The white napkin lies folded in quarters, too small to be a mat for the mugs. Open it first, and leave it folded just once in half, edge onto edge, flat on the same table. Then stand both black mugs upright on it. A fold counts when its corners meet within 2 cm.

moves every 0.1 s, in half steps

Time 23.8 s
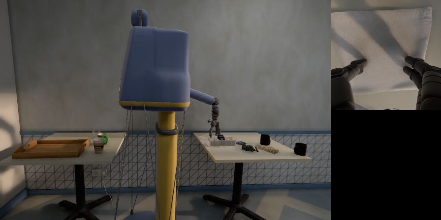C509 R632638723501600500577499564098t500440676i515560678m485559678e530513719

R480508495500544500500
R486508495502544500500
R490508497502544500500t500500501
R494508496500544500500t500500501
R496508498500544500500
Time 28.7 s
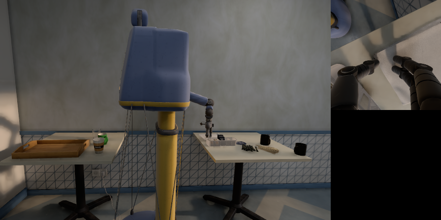C509 R611637698502600504540496592033t500472676i515527678m485527678e512517729

Rt500504500m500495500
Rt500504500i500495500m500495500
R498500498t500504500i500495500m500495500
Rt500504500i500495500m500495500
Rt500504500i500495500m500494500
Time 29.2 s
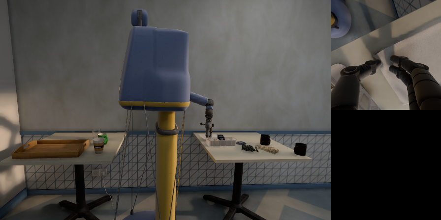C509 R611637698502600504540496592019t500477676i515519678m485519678e512517729

Rt500504500i500495500m500494500
Rt500504501i500495500m500494500
Rt500504501i500495500m500494500
Rt500504500i500495500m500494500
Rt500506500i500495500m500494500
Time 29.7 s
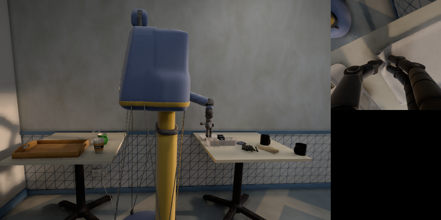C509 R611637698502600504540496592007t500482677i515513678m485511679e512517729

Rt500506500i500495500m500494500
Rt500505500i500495500m500494500
Rt500506500i500495500m500494500
Rt500506500i500494500
Rt500507499m500497499
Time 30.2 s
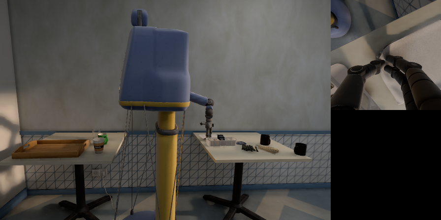C509 R611637698502600504540495592000t500488678i515507679m485505679e512517729

Rt500508496i500494497m500493497
Rt500520490i500484492m500484492
Rt500530482i500476487m500476487
R498498496t500533480i500474486m500474485
R498490496
R504474506498500500500t500532481
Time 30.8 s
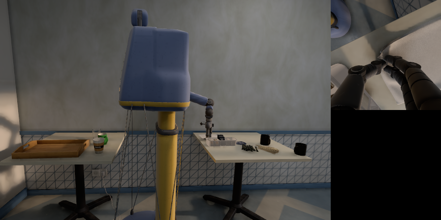C509 R611637698502600504540495592000t500490677i515506678m485504678e512517729

R518452523492500503500
R520452527490500505500m500475486e512484501
R511474513e508500495
R500492502e504504496
hold
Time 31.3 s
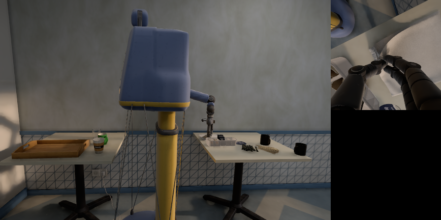C509 R614629703500600499540501592000t500490677i515506678m485504678e514514730

hold
hold
R506492506502522496500
R513484515503542492500
R518480521505550490500
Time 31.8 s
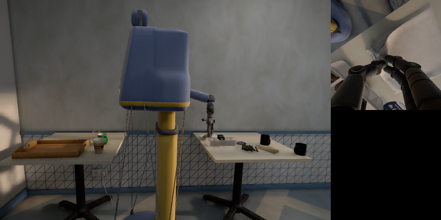C509 R616628704503600500553499585000t500490677i515506678m485504678e513512731

R520484523505552490500
R522488523503552492500
R528488524503552492500
R534490530507552491500
R536492534509552491500
